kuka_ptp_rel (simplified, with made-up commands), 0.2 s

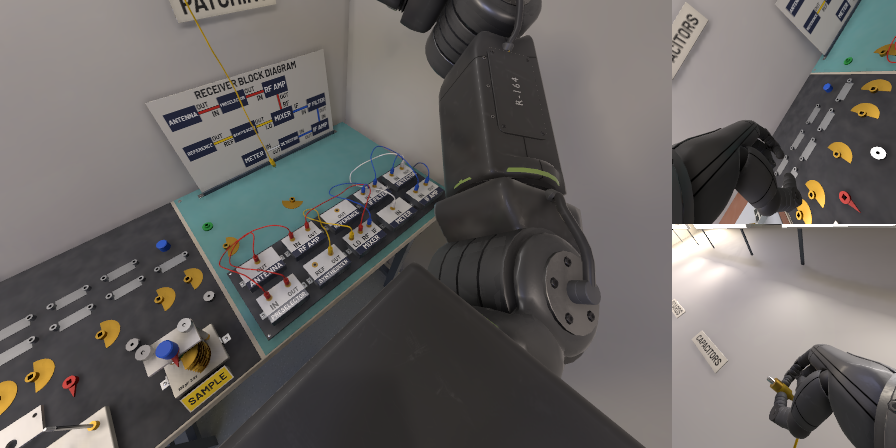R joints 121 49 -99 80 116 -20 -8, 670 -178 1403, 63 44 -64, 53 37 77, 1, tips 15 28 90, 16 47 91, 6 38 53, -9 36 47, -18 35 43. L joints 73 74 -73 123 57 -67 35, 497 289 1054, 5 16 -99, -97 26 0, 12, tips 14 -22 90, 14 -57 92, 5 -36 62, -8 -34 55, -18 -33 49. Torso joints 782. Base. Head -42 53. Camera 108 -51 1444, 44 -40 -80, -67 -74 0

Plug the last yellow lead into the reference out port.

R: PTP_REL {A1 -0.06, A2 -0.05, A3 0.03, A4 -0.08, A5 0.03, A6 -0.01, A7 -0.06}
R: GRIP(0.3)
L: PTP_REL {A1 0.00, A2 -0.04, A3 -0.01, A4 -0.07, A5 0.01, A6 0.02, A7 -0.03}
L: GRIP(12.6)
SET_base({forward -6.2, left -1.6, turn_left -2.58})
